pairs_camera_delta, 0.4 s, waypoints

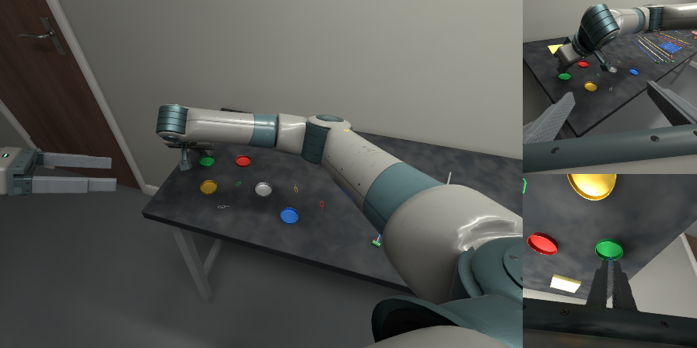R -185 -72 832, 4 16 99, -100 -6 5, 8. L -321 -2 535, 82 4 57, 53 33 -78, 128. Camera 588, 0 -70 -72

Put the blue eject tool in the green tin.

R: position x=+0 y=+10 z=+11 rotation rx=-0.1 ry=+0.0 rz=+0.0 grip=-2 | L: position x=+0 y=+0 z=+0 rotation rx=+0.1 ry=+0.0 rz=+0.0
